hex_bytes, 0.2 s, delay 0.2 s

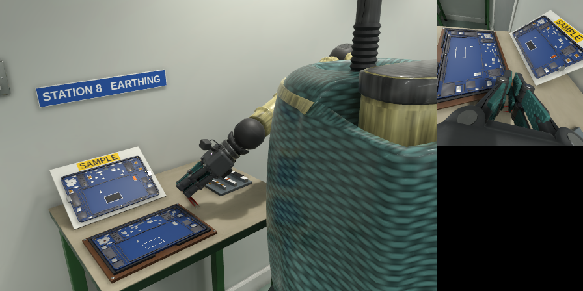R -110 465 919, -78 61 -12, -16 -1 99, 6. Camera 1337, -1 35 94, 100 4 0

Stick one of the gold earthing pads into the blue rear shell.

81C7618869638066ECF1F
